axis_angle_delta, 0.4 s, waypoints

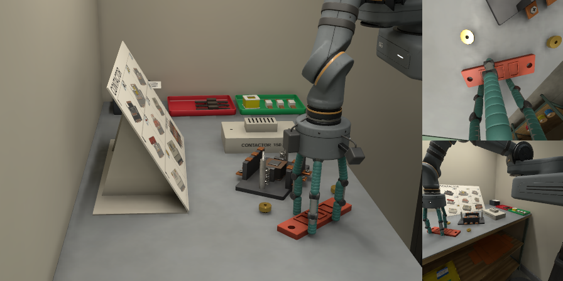R 421 419 869, 0 0 -100, -36 -93 0, 73. Base. Camera 722 1446 1427, -9 -93 -36, -100 9 1

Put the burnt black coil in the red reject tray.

position: -0.1 0.0 0.3; rotation: 0.76 0.65 -0.03 0.2; gripper: 8.6
